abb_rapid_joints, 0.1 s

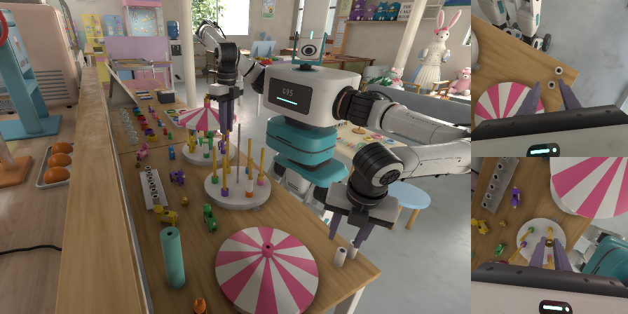R joints 133 27 -110 111 -53 80 -30, 359 -85 210, 0 -1 -100, -97 -23 1, 20. L joints 94 80 -91 102 -76 102 -128, 346 417 91, -24 -13 -96, -48 88 -1, 47. Torso joints 297. Base. Camera 826 596 549, -53 -70 -48, -81 59 2
T_ROB_R: MoveAbsJ [133.3,26.8,-110.2,111.2,-53.3,79.8,-29.7], vmax, fine, tool0;
T_ROB_R: g_MoveTo 20.4;
T_ROB_L: MoveAbsJ [94.1,80.4,-91.4,102.1,-76.3,102.2,-128.1], vmax, fine, tool0;
T_ROB_L: g_MoveTo 47.4;
Set_torso [297.4];
Set_base [0.0,0.0,0.0];

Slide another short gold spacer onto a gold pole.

T_ROB_R: MoveAbsJ [133.6,26.4,-111.3,111.9,-53.3,78.2,-29.5], vmax, fine, tool0;
T_ROB_R: g_MoveTo 0.2;
T_ROB_L: MoveAbsJ [92.9,80.7,-92.0,101.7,-77.6,100.5,-129.2], vmax, fine, tool0;
